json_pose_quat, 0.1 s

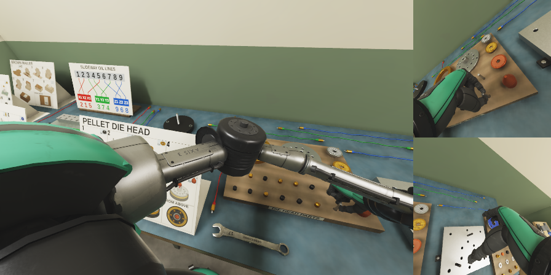R 662 -299 300, 1 0 -100, 99 -17 1, 96, tips 15 -12 123, 21 106 124, 4 106 125, -13 107 122, -28 104 102. L 496 -120 55, 1 1 -100, -87 -50 -1, 0, tips 15 -38 123, 16 -57 124, 7 -44 64, -10 -41 57, -22 -41 52. Base. Head 38 39. Camera 88 53 518, 58 48 -65, 62 -79 -3
{"right": {"position": [0.662, -0.299, 0.300], "rotation": [0.003, 0.764, 0.646, 0.004], "gripper": 0.096, "thumb": [0.015, -0.012, 0.123], "index": [0.021, 0.106, 0.124], "middle": [0.004, 0.106, 0.125], "ring": [-0.013, 0.107, 0.122], "little": [-0.028, 0.104, 0.102]}, "left": {"position": [0.496, -0.120, 0.055], "rotation": [0.005, -0.866, 0.500, -0.001], "gripper": 0.000, "thumb": [0.015, -0.038, 0.123], "index": [0.016, -0.057, 0.124], "middle": [0.007, -0.044, 0.064], "ring": [-0.010, -0.041, 0.057], "little": [-0.022, -0.041, 0.052]}, "base": [0.000, 0.000, 0.000], "head": [0.665, 0.675]}

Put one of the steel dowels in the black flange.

{"left": {"position": [0.496, -0.120, 0.060], "thumb": [0.016, -0.042, 0.122], "index": [0.017, -0.053, 0.123], "middle": [0.006, -0.045, 0.063], "ring": [-0.011, -0.042, 0.057], "little": [-0.021, -0.041, 0.051]}}
